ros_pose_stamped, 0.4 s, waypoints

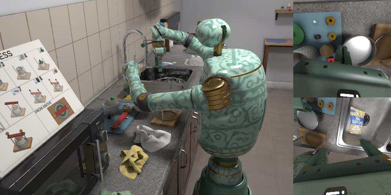R 411 -257 237, 0 1 -100, 36 -93 -1, 110. L 504 -84 76, -5 -16 -99, -95 32 -1, 4. Base. Camera 59 1314 726, 24 -89 -39, -97 -25 -4
right_pose: {position: {x: 0.4115, y: -0.2569, z: 0.2369}, orientation: {x: -0.983, y: -0.182, z: 0.000, w: 0.003}}
right_gripper: {position: 0.1100}
left_pose: {position: {x: 0.5043, y: -0.0844, z: 0.0757}, orientation: {x: 0.580, y: -0.810, z: 0.052, w: 0.067}}
left_gripper: {position: 0.0038}
base: {forward: 0.0000, left: 0.0000, turn_left: 0.000}

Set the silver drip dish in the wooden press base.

right_pose: {position: {x: 0.4115, y: -0.2565, z: 0.2370}, orientation: {x: -0.983, y: -0.182, z: 0.000, w: 0.003}}
left_pose: {position: {x: 0.4246, y: -0.0855, z: 0.0626}, orientation: {x: 0.537, y: -0.839, z: 0.047, w: 0.072}}
left_gripper: {position: 0.0000}
base: {forward: -0.0002, left: 0.0000, turn_left: 0.000}
